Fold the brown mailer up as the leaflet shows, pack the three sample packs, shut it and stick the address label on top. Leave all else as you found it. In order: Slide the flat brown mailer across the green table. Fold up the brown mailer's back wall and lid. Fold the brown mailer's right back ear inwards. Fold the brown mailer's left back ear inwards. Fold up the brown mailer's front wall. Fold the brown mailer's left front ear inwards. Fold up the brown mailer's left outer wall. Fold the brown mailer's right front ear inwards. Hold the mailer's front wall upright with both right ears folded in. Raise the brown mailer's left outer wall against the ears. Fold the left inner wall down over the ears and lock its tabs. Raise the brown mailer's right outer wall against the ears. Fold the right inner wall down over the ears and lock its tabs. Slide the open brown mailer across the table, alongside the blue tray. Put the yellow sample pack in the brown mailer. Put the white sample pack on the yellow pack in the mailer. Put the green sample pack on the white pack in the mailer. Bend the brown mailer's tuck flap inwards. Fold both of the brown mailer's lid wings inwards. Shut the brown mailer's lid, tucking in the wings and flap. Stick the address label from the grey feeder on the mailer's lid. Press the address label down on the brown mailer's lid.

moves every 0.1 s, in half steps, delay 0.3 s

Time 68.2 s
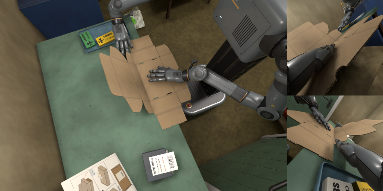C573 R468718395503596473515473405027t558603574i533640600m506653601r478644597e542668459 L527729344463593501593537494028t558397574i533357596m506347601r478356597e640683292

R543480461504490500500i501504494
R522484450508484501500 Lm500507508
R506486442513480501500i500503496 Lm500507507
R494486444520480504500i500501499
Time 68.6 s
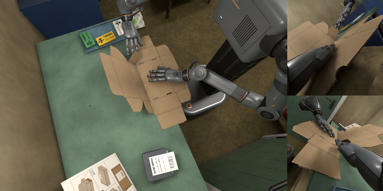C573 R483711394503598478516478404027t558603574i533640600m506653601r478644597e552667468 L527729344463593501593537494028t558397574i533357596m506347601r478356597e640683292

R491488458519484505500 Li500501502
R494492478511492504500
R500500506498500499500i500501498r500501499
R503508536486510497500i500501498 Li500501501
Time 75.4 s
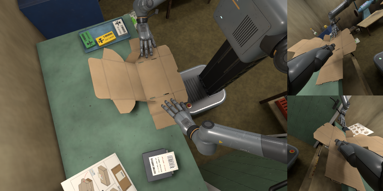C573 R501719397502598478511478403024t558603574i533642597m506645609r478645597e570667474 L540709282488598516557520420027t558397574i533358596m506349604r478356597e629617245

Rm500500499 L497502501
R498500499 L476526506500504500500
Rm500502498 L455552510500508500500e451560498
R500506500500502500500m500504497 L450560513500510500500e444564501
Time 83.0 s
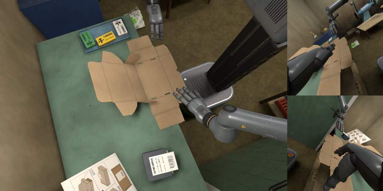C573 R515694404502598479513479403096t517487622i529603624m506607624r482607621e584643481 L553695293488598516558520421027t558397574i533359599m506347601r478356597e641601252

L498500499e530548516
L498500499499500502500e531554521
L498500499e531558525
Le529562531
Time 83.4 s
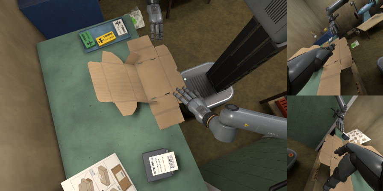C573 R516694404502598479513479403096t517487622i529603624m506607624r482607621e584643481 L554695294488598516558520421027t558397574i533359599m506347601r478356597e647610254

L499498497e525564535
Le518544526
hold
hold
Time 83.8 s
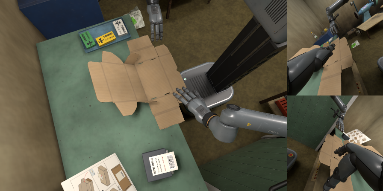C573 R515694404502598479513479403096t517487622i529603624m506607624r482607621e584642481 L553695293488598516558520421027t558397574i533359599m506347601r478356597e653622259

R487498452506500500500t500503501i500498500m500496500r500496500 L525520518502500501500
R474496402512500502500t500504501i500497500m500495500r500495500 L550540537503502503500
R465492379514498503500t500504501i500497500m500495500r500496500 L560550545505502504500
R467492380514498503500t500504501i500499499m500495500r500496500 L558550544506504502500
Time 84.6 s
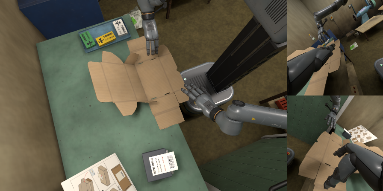C573 R508693378501599490515490402088t517493623i528595627m506600624r483601621e568646469 L567706303486597520556524421027t558397574i533359599m506347601r478356597e664629267

R481530428507500503500 L515542577505498504500
R493564474 L511542577507496503500
R500580500 L510544579507496503500
R501574503499500502500 L510552579505494504500
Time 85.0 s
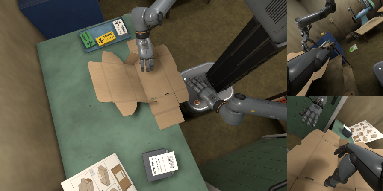C573 R502693355500600499515499401085t517496623i528597624m506598624r483598621e553647449 L575716317484596523555528421027t558397574i533359599m506347601r478356597e669633272

R502552501 L499572573503488503500
R501526498500500500500 L487590561503482503500
R500514500 L463578539503486503500
R499516502 L443556521501492503500
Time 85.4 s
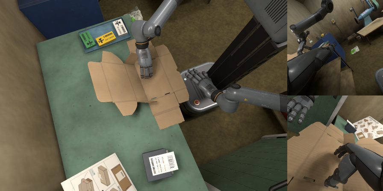C573 R501708354500600500515500401085t517496623i528597624m506598624r483598621e553650443 L577727334481594527557533425027t558397574i533359599m506347601r478356597e670642281

R499520502 L426540508501498503500
R499524504m500501501 L426532501i500498497
R499524504 L449518497
Rt499501501m500502502
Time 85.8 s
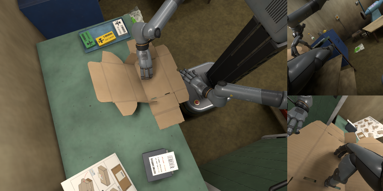C573 R502710353499600498515498401085t517496623i528597624m506597624r483598621e554650442 L568742341476594526563535431027t558397574i533359599m506347601r478356597e663653291

Rt499502501m500503502 L496502499
Rm500504502
L496498499
Rt499502500m500505502 L500484500
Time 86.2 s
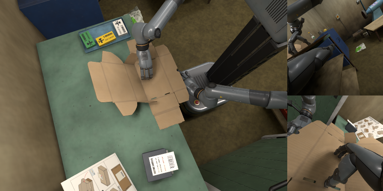C573 R502710353499600498515498401085t517495623i528597624m506595624r483598621e554650442 L560746341476593527562536431027t558397574i533359599m506347601r478356597e653657294

L507468503
Rt498503500 L510454502
Rm500506502 L510444502
L504440501
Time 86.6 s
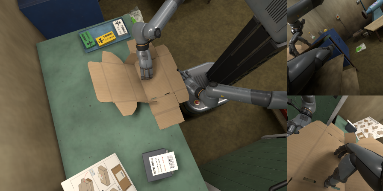C573 R502710353499600498515498401085t517495624i528597624m506596624r483598621e554650442 L560743342476593527562536431027t558397574i533359599m506347601r478356597e654657293

Rm500506501 L496438499r500500501
L483436493
Rt498503501m500507501 L474438490498500499500r500498498
L463442485495500496500r500499498
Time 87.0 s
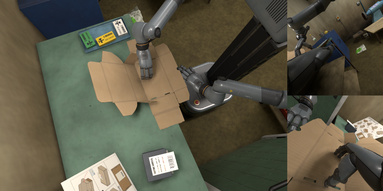C573 R502710353499600497515498401085t517496623i528597624m506596625r483598621e554650443 L563731342476593526562536430027t558397574i533359599m506347601r478357598e661654290

L453448482492500493500r500497496
L447456477488498491500r500497497
L442462473484498487500
Rm500507501 L444470474479500481500r499493492
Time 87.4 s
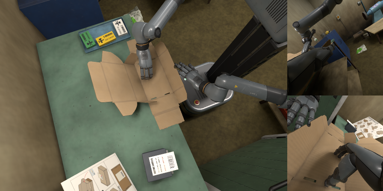C573 R501710353499600498515498401084t517496624i528597624m506597625r483598621e554650443 L558719340479595524563532429027t558397574i533359599m506347601r479360602e662652289

Rm500507500 L449476476476498478500r499492490
Rt498501499 L457484479475498477500
Rt498500499 L463488484476498478500
L477494489485498483500
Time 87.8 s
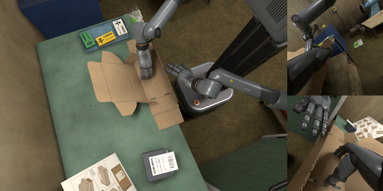C573 R501710353499600498514498401084t517497624i528597624m506597625r483598621e554650442 L548711335490599511566515426027t558397574i533359599m506347601r478358599e652655288

L491502495496498494500r500500499
L510512502512498509500r500501500e535504509
L524522509524500520500r500501500
Rt497500500 L535526516527500524500r500503503
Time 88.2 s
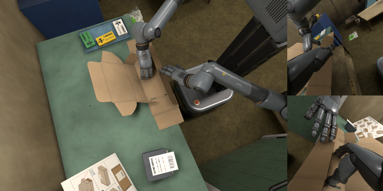C573 R501710354499600498514498401084t517497623i528597624m506598624r483598621e554650442 L543708332502600497567497426027t558397574i533359599m506347601r478353593e639656287

L538526519526498521500r501504506
L536526518522498515500r500502504
L535528516515500510500
Rt497499500 L533528515510500508500
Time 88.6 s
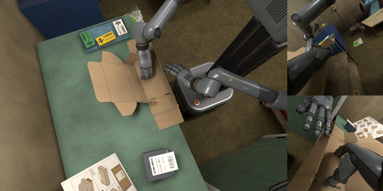C573 R501710353499600498514498401084t517497623i528597624m506597624r483598621e554651442 L548711335487598513565518427027t558397574i533359599m506347601r478354594e650655288

Rm500507501 L529528513509500505500
L517520507
hold
Rt498499500 L498502499
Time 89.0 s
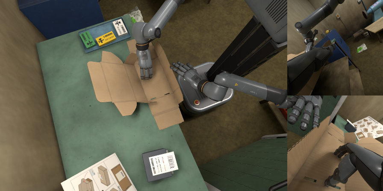C573 R501710353499600498514498401085t517496624i528597624m506597624r483598621e554651442 L556716340478595523563532429027t558397574i533359599m506347601r478355597e660653289

hold
Rm500508501 L501502492
L523502453e523474475
L544502414
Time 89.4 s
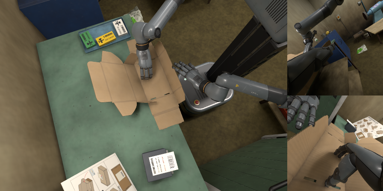C573 R501710353499600498514498401085t516496624i528597624m506597624r483598621e554651442 L558718340478594524563533430027t558397574i533359599m506347601r478355597e662652288

L544504403497498497500
Rt499499499 L528506412492494493500
L519508424492494488500
L516508427490494487500
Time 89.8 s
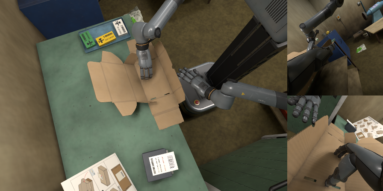C573 R501710353499600498514498401085t516496624i528597624m506597625r483598621e554651442 L565717328478595524563533430027t558397574i533359599m506347601r478355597e666646283

Rm500508500 L516508427489494489500
Rm500508500 L516508425489492489500
L516508427490492487500
L508504430492496488500
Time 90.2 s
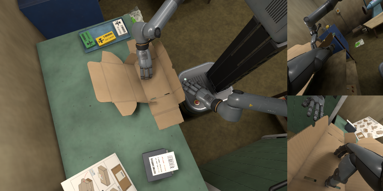C573 R501710354499600497515498401085t516496623i528597624m506597625r483598621e554651443 L570718312483597516569523431027t558397574i533359599m506347601r478355597e670638276

L476490446494502493500
Rt500499500 L442476462497508497500
L422470474500514500500
L417472483502518501500
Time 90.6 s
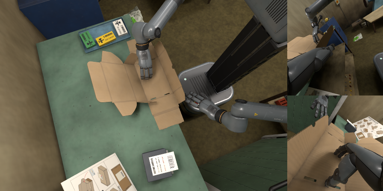C573 R501710353499600498514498401085t516496623i528597624m506598624r483598621e554651443 L573718296490599509573514433027t558397574i533359599m506347601r478355597e671632272

L415478497503526503500
L418484511503532503500
L429488524500536500500
Rm500509501 L441492531497536497500
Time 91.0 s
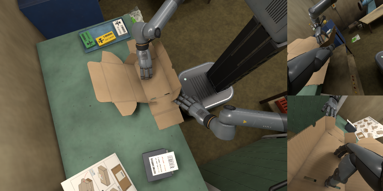C573 R501710353499600498515498401085t517496623i528597624m506597624r483598621e554651443 L558712292491599511564514425027t558397574i533359599m506348602r478356597e659635268

Rt500500501 L455492534490532494500
L467490536484526492500i500498497m500498499
L481494522487514495500
L494500504496502499500i500497496
